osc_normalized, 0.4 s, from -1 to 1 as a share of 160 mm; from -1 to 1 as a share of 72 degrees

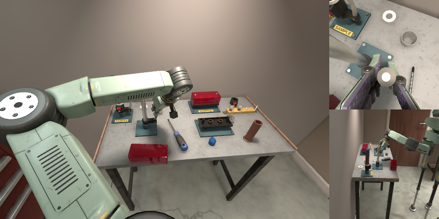R 709 -114 934, 49 22 -84, 28 -96 -8, 9. Base. Camera 238 -23 1344, 74 -20 -65, -27 -96 0

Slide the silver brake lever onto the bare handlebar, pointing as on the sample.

[0.002, 0.003, -0.007, 0.001, -0.002, 0.006, 0.46, 0.000, 0.000, 0.000]
